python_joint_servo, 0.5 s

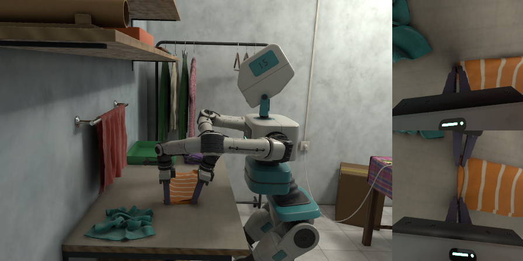R joints 101 -14 -107 88 -95 77 102, 395 122 737, 29 -5 -95, 1 -100 6, 5. L joints 100 26 -112 79 -72 74 51, 517 132 734, -7 -6 -100, 4 -100 6, 8. Torso joints 202. Base. Camera 397 1457 1349, 0 -98 -20, -100 0 3
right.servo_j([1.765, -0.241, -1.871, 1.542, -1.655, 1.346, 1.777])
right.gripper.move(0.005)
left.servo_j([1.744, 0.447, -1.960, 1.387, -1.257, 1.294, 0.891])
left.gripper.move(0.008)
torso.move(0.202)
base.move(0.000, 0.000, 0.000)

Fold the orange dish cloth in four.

right.servo_j([1.761, -0.229, -1.879, 1.557, -1.662, 1.338, 1.779])
right.gripper.move(0.006)
left.servo_j([1.737, 0.433, -1.961, 1.381, -1.259, 1.290, 0.898])
left.gripper.move(0.006)
